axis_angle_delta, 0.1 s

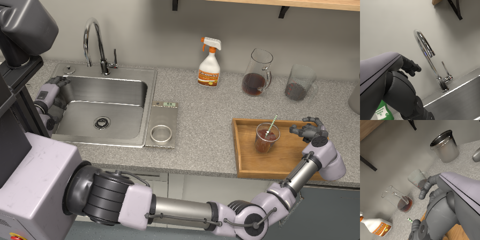R 566 -669 267, 57 76 -31, 75 -63 -17, 26, tips 15 18 109, 23 75 109, 5 43 74, -11 40 66, -27 38 59. L 515 244 156, 71 -5 -71, -70 -13 -70, 96, tips 15 12 123, 26 -105 124, 5 -106 125, -16 -106 122, -40 -102 103. Base. Camera -219 -440 1083, 62 16 -77, 29 -96 4

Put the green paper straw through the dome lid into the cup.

done
